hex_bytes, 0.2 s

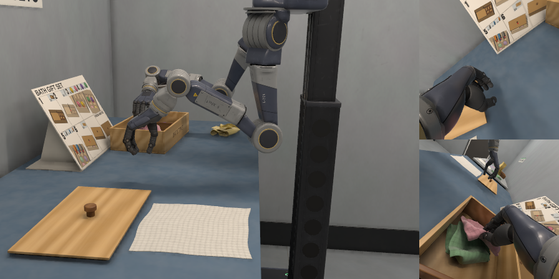R -238 384 1679, -3 96 -27, -13 -27 -95, 0, tips 15 36 125, 22 49 125, 3 52 126, -13 47 121, -27 49 109. L -194 367 1262, 0 100 5, 100 0 -10, 24, tips 15 -27 124, 21 -66 125, 4 -67 125, -12 -66 122, -27 -69 109. Base. Camera 475, 0 26 97, 100 -2 0

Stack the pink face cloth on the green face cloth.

80E76585884A80A7BCFFF800800800800800800800800800800800800800800800800800800800800800BF8800800800800800800800800800800800800800800800800800800
